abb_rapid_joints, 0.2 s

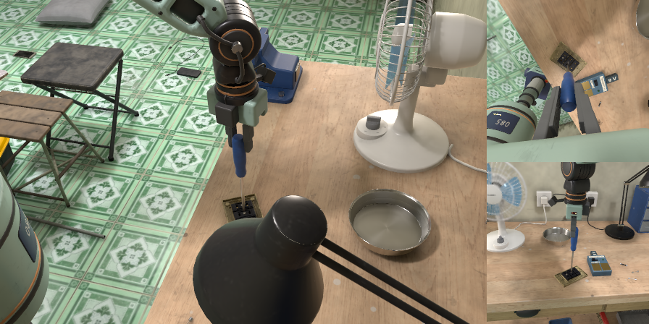R joints 21 35 1 98 0 47 127, 556 -201 186, 0 0 -100, 54 -84 0, 19. Torso joints 248. Camera 269 -782 775, 32 65 -69, 87 -49 -5
MoveAbsJ [21.4,34.8,0.5,98.4,-0.2,47.0,126.8], vmax, fine, tool0;
g_MoveTo 18.8;
Set_torso [248.5];

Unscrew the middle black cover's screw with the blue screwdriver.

MoveAbsJ [20.3,35.4,-0.7,98.6,0.1,46.1,130.2], vmax, fine, tool0;
g_MoveTo 0.0;
